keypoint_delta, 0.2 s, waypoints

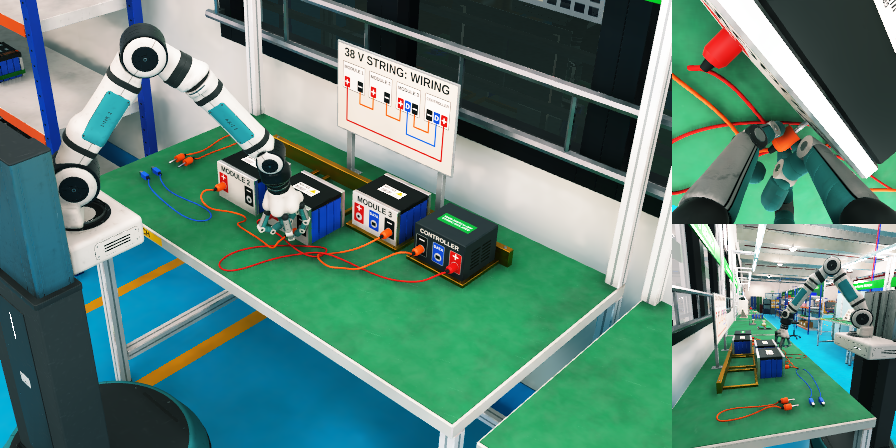R -112 1340 2030, 17 97 17, 66 2 -75, 19, tips 0 -12 150, -18 8 92, 7 18 145, -12 18 146, -26 -8 108. Base. Camera 1394, 0 54 84, 100 -1 0

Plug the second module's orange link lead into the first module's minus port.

R499503496516498495496498519t500510494i500500500m495484491r510484490l499500500
